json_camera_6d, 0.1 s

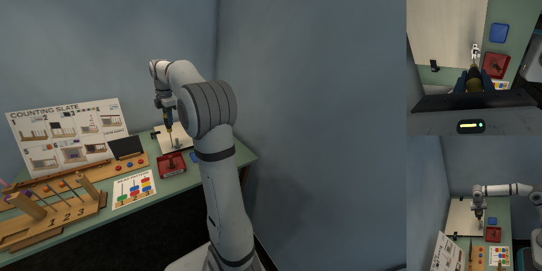R -165 -69 649, 0 82 57, 59 46 -66, 31. Base. Camera 515, 0 -82 -58
{"arm": {"position": [-0.165, -0.069, 0.649], "rotation": [0.805, -0.335, 0.490, 0.593, 0.460, -0.660], "gripper": 0.031}, "base": [0.000, 0.000, 0.000]}

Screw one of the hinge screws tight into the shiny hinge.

{"arm": {"position": [-0.167, -0.065, 0.651], "rotation": [0.994, -0.057, 0.096, 0.111, 0.569, -0.814], "gripper": 0.000}, "base": [0.000, 0.000, 0.000]}
